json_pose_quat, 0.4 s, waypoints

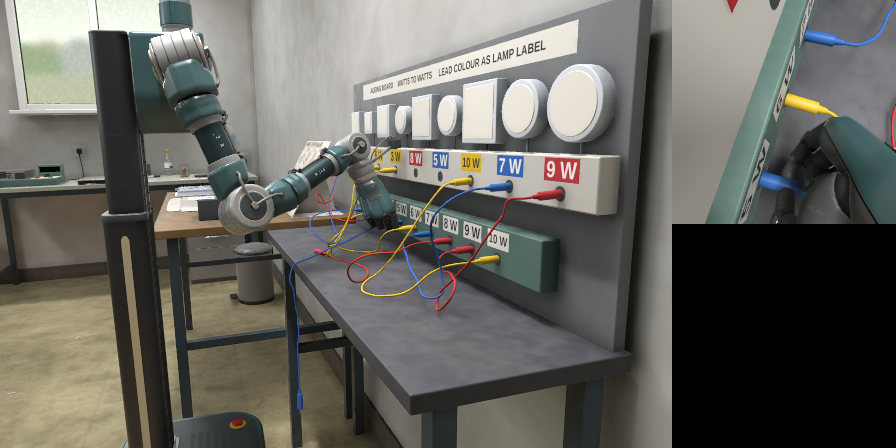R 544 -105 856, 46 45 -77, 1 -87 -50, 0, tips 15 36 105, 18 57 108, 7 45 63, -10 43 56, -22 42 51. Base. Camera 124 -1269 1085, 22 96 -18, 97 -23 -3
{"arm": {"position": [0.544, -0.105, 0.856], "rotation": [0.253, -0.938, 0.057, -0.230], "gripper": 0.000, "thumb": [0.015, 0.036, 0.105], "index": [0.018, 0.057, 0.108], "middle": [0.007, 0.045, 0.063], "ring": [-0.010, 0.043, 0.056], "little": [-0.022, 0.042, 0.051]}, "base": [0.000, 0.000, 0.000]}

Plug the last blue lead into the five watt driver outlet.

{"arm": {"position": [0.551, -0.104, 0.857], "rotation": [0.254, -0.938, 0.054, -0.232], "thumb": [0.021, 0.059, 0.090], "index": [0.024, 0.035, 0.092], "little": [-0.022, 0.041, 0.051]}}
